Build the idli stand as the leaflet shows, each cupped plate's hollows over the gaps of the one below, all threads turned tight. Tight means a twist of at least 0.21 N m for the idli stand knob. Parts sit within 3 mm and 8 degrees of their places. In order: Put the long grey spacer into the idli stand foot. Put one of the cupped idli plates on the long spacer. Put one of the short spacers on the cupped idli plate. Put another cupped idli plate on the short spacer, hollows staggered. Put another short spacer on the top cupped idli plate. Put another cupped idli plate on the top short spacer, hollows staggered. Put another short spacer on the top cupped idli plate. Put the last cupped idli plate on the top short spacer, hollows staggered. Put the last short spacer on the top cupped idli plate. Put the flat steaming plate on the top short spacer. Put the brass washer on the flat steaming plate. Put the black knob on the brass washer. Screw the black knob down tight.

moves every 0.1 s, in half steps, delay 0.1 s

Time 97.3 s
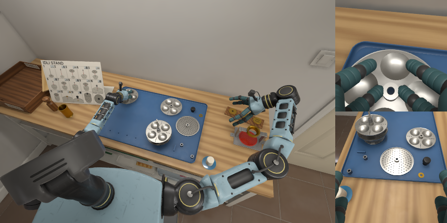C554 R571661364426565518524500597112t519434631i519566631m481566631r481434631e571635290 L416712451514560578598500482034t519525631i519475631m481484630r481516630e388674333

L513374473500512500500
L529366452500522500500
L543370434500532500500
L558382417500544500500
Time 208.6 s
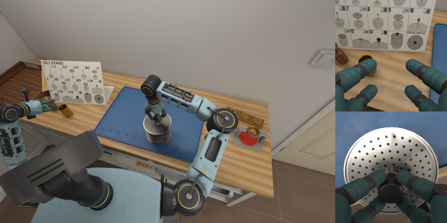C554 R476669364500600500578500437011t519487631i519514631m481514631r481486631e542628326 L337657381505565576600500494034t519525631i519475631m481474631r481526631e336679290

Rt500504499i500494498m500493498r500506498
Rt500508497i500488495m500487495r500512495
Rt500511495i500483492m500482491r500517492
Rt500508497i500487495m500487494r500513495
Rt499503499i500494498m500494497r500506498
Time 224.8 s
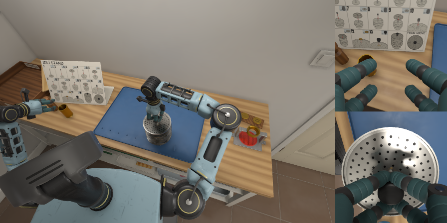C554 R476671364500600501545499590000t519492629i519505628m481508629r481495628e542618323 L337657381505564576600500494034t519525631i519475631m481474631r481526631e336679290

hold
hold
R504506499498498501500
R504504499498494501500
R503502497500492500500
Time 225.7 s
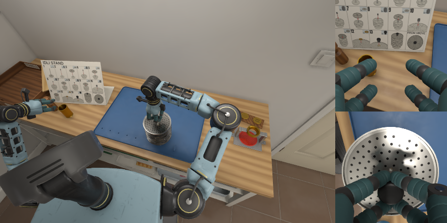C554 R476670364500600500541500591000t519493629i519506629m481508629r481495628e542618323 L337657381505565576600500494034t519525631i519475631m481474631r481526631e336679290

Rt499508497i500489495m500486494r500510495
hold
Rt499507497m500487494r500509496
Rt499505498i500492496m500490495r500507497
Rt499497500i500502500m500500499r500498500
Rt499488501i500513502m500511501r500487502
Rt499485501i500517502m500515501r500483502
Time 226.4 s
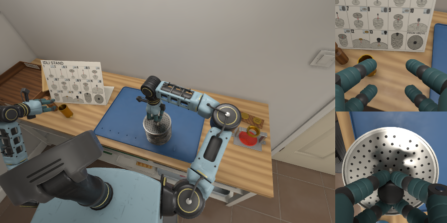C554 R476670364500600500540500592000t520491630i519507629m481509630r481494628e542618323 L337657381505565576600500494034t519525631i519475631m481474631r481526631e336679290

Rt499485502i500519503m500516502r500481503
R502500499t500492501i500517502m500510501r500483502
Rt500498500i500506500m500503500r500494501
Ri500500499r500500501
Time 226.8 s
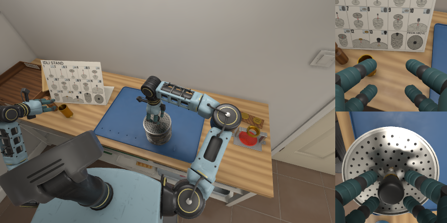C554 R476671364500600500540500592034t519476631i519526631m481524631r481474631e542618323 L337657381505565576600500494034t519525631i519475631m481474631r481526631e336679290

Rt500501500i500497500r500503500
Rr500502500
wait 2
R501500497500476500500
R501500497500448500500
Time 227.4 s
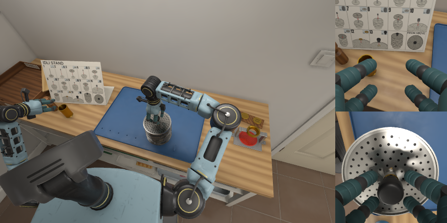C554 R476671364500600500540500592031t519477631i519523631m481523631r481476631e542618323 L337657381505564576600500494034t519525631i519475631m481474631r481526631e336679290

R501500497500414500500
R503500497500392500500
R504500499500378500500e501508502
R503500497500374500500
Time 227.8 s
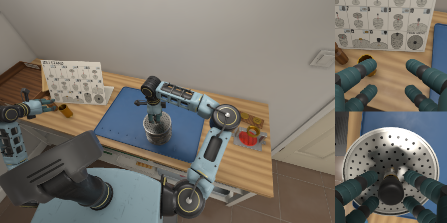C554 R476671364500600500501500600031t519477631i519523631m481523631r481476631e542620324 L337657381505565576600500494034t519525631i519475631m481474631r481526631e336679290

R501500497500372500500
R501498497500374500500
R502498499500386500500
R502500499500406500500
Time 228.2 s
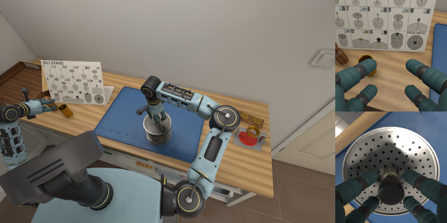C554 R476671364500600500428500569030t519477631i519523631m481523631r481476631e542623325 L337657381505564576600500494034t519525631i519475631m481474631r481526631e336679290

R501500497500440500500e500500500
R503500497500468500500
hold
hold
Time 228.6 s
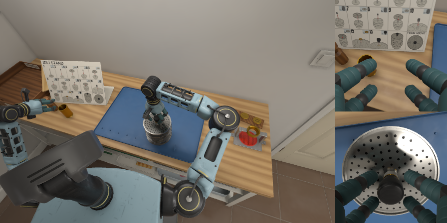C554 R476671364500600500409500541030t519477631i519523631m481523631r481476631e542623325 L337657381505565576600500494034t519525631i519475631m481474631r481526631e336679290

hold
hold
R501496497t500505500i500495500m500495500r500506500
R499494498
Rt500505500i500494500r500506500
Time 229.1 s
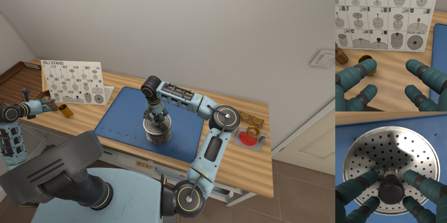C554 R476670364500600500408500540024t519480631i519520631m481520631r481480631e542623325 L337657381505565576600500494034t519525631i519475631m481474631r481526631e336679290

R501496497t500505500i500495500m500495500r500506500
Rt500505500i500495500m500495500r500506500
Rt500505500i500495500m500495500r500506500
Rt500505500i500495500m500495500r500505500
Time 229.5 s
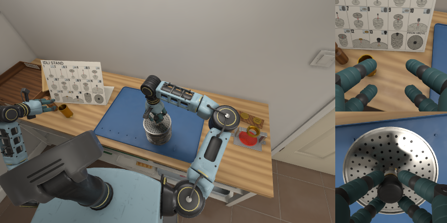C554 R476670364500600500408500540014t519485631i519515631m481516631r481486631e542622325 L337657381505565576600500494034t519525631i519475631m481474631r481526631e336679290

Rt500504500i500495500m500495500
R501502497t500505498i500492497m500493498r500509497
R502506499t500514493i500478489m500479490r500523488
R502508499t500521489i500470482m500471483r500532481
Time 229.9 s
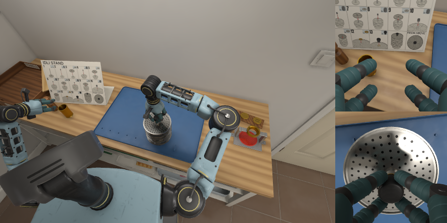C554 R476670364500600500408500540003t519490630i519509630m481510630r481490631e542623325 L337657381505564576600500494034t519525631i519475631m481474631r481526631e336679290

R501508497500502500500t500516493i500476487m500478488r500525486
R501508497500514500500t499512494i500480489m500482490r500521488
R501508497500528500500t499508497i500483492m500485493r500518491
R502508499500546500500t499505498i500487494m500488495r500515493
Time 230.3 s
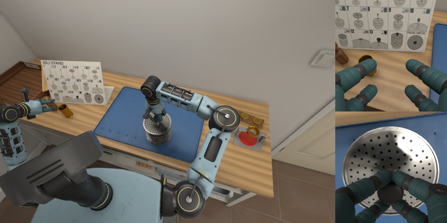C554 R476670364500600500411500546000t520494629i519508630m481508629r481492630e542623325 L337657381505564576600500494034t519525631i519475631m481474631r481526631e336679290

R501508497500558500500t499504498i500489495m500490495r500513494
R503508497500560500500t499504499i500491497m500492497r500510496
R501508497500552500500t499503499i500494498m500493497r500507497
R502508499500536500500m500494497
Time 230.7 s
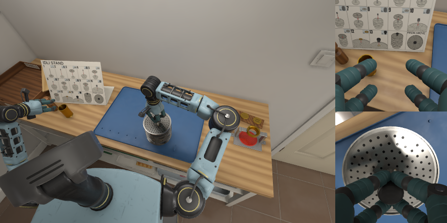C554 R476670364500600500429500570000t520492630i519506629m481509630r481494630e542622325 L337657381505564576600500494034t519525631i519475631m481474631r481526631e336679290

Rt499503499i500496498m500494498r500505498
Rm500495498r500504498
Ri500497499
hold
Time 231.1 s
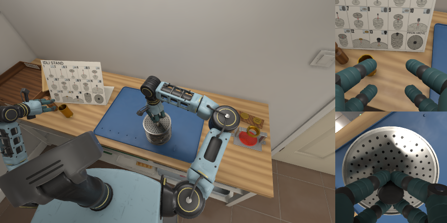C554 R476670364500600500435500576000t520492630i519506629m481509630r481493630e542622325 L337657381505564576600500494034t519525631i519475631m481474631r481526631e336679290

Rr500505498
R504508499500510500500i500495498m500494498
R504508499500526500500
R504508499500548500500e499492498
R504508499500568500500
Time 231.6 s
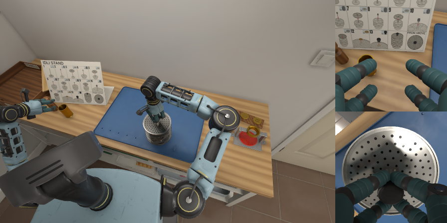C554 R476670364500600500440500580000t520492630i519506629m481509630r481494629e542622325 L337657381505564576600500494034t519525631i519475631m481474631r481526631e336679290

R502510499500576500500
R502510499500572500500
R502510499500556500500
R504510499
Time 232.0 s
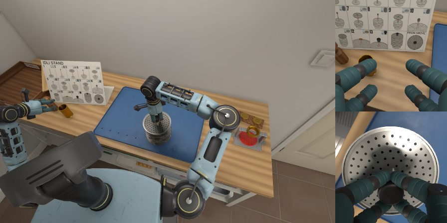C554 R476671364500600500475500597000t520492630i519506629m481509630r481494629e541621324 L337657381505564576600500494034t519525631i519475631m481474631r481526631e336679290

hold
hold
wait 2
R504508499498500501500
R504504499498496501500
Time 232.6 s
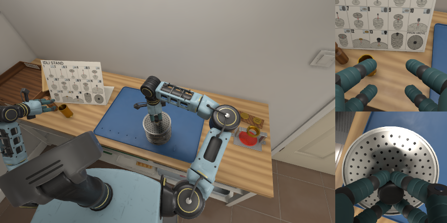C554 R476671364500600501484499599000t520492630i519506629m481509630r481494629e542621324 L337657381505564576600500494034t519525631i519475631m481474631r481526631e336679290

R504502499500492500500
R503500497500492500500
R503500497500494500500
hold
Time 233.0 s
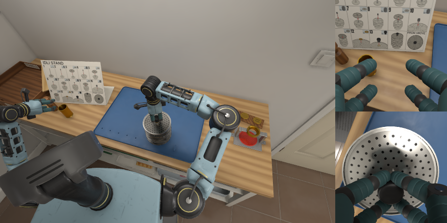C554 R476670364500600500480500598000t520492630i519507629m481509630r481493630e542621324 L337657381505565576600500494034t519525631i519475631m481474631r481526631e336679290

Ri500496498m500495498
Rt499502499m500496498r500504498
Rt499502500i500497499r500504499
Rm500496499
Rt499500500i500499499m500498499r500502499
Rt499494500i500505500m500504500r500494500
Rt499487501i500513501m500511501r500486501
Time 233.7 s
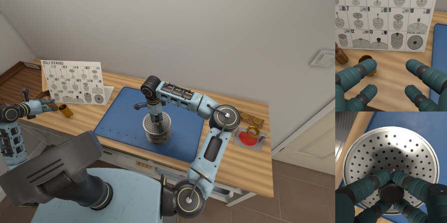C554 R476670364500600500478500598000t520492630i519508630m481510630r481493630e542621324 L337657381505564576600500494034t519525631i519475631m481474631r481526631e336679290

Rt499485501i500515501m500513501r500484501
Rt499486501i500516502m500512501r500484501
Ri500508501m500506501
Rt500498500m500502500r500496500
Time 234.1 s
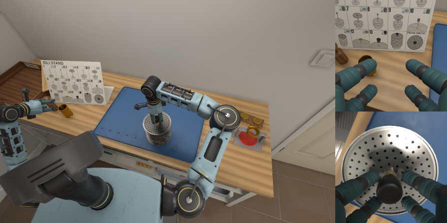C554 R476671364500600500478500598029t519477631i519522631m481522631r481478631e542621324 L337657381505564576600500494034t519525631i519475631m481474631r481526631e336679290

Rt500501500i500501500r500500501
Ri500499500
Rr500501500
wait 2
R501476497t500488500i500513500m500512500r500488500
R507452497t500483500i500517500m500517500r500483500
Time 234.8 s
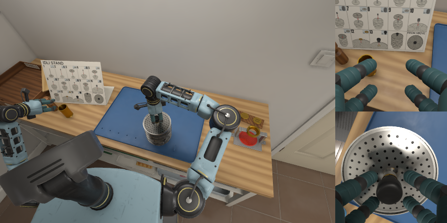C554 R476670364500600500478500598030t518476631i519523631m481523631r481476631e542621324 L337657381505564576600500494034t519525631i519475631m481474631r481526631e336679290

R530430499
R558424501i500509500e526470473
R593436502t500498500
R619456503
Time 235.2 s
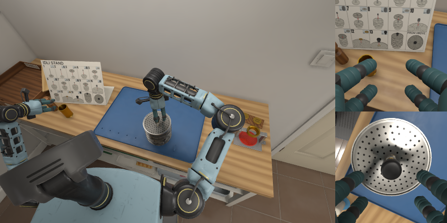C554 R482660364500600500478500598063t518460631i519539631m481539631r481461631e543618322 L337657381505564576600500494034t519525631i519475631m481474631r481526631e336679290

R634472503
R640480505
R640484505
R634488503
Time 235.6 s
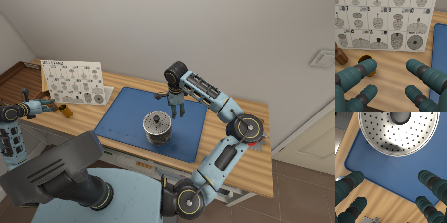C554 R506654365499600500478499598064t518460631i519540631m481540631r481460631e557619311 L337657381505564576600500493034t519525631i519475631m481474631r481526631e336679290

R617490502e538508455
R592492500
R560494500
hold
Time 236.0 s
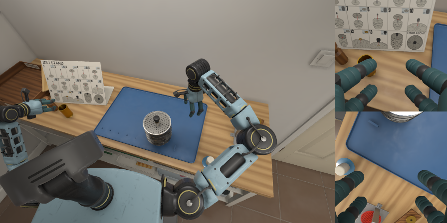C554 R522653365499600500478500598064t518460631i519540631m481540631r481460631e562620305 L337657381505564576600500493034t519525631i519475631m481474631r481526631e336679290

hold
hold
hold
hold
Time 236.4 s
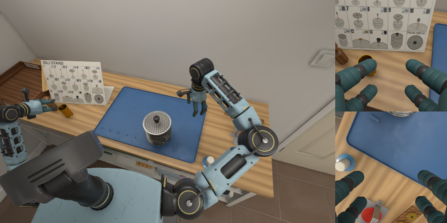C554 R524653366500600500478500598064t518460631i519540631m481540631r481460631e563621303 L337657381505565576600500494034t519525631i519475631m481474631r481526631e336679290

hold
hold
hold
hold
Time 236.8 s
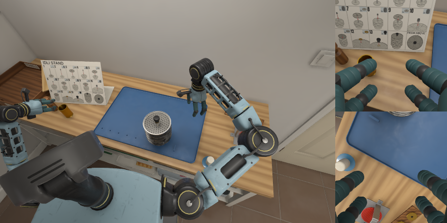C554 R524653366500600500478500598064t518460631i519540631m481540631r481460631e563621303 L337657381505564576600500494034t519525631i519475631m481474631r481526631e336679290

hold
hold
hold
hold
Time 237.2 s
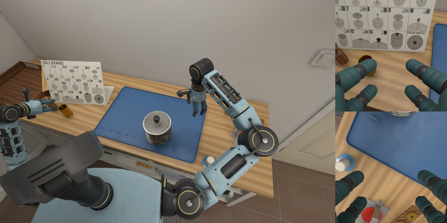C554 R524653366500600500478500598064t518460631i519540631m481540631r481460631e563621303 L337657381505565576600500494034t519525631i519475631m481474631r481526631e336679290

done
